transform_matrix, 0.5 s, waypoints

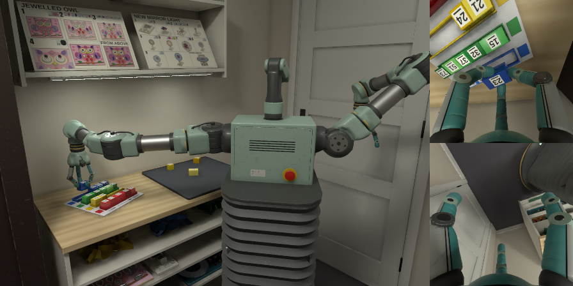R 347 -362 238, 0 0 -100, 0 100 0, 142, tips 0 -82 147, 71 41 147, -71 41 147. L 72 823 79, 0 1 -100, -96 27 1, 28, tips 0 21 145, 19 -12 146, -20 -11 146. Base. Camera -1050 -6 584, 95 19 -25, 20 -98 -1
right matrix: -1.000 -0.001 -0.002 0.347 -0.001 1.000 0.001 -0.362 0.002 0.001 -1.000 0.238; gripper: 0.142; thumb: 0.000 -0.082 0.147; index: 0.071 0.041 0.147; middle: -0.071 0.041 0.147
left matrix: -0.267 -0.964 -0.005 0.072 -0.964 0.267 0.008 0.823 -0.006 0.007 -1.000 0.079; gripper: 0.028; thumb: 0.000 0.021 0.145; index: 0.019 -0.012 0.146; middle: -0.020 -0.011 0.146
base: 0.000 0.000 0.000

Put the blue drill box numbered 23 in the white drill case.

right matrix: -1.000 -0.001 -0.001 0.347 -0.001 1.000 0.002 -0.362 0.001 0.002 -1.000 0.238
left matrix: -0.268 -0.964 -0.005 0.074 -0.964 0.268 0.008 0.822 -0.006 0.007 -1.000 0.080; gripper: 0.013; thumb: 0.000 0.016 0.144; index: 0.009 -0.007 0.142; middle: -0.008 -0.007 0.141
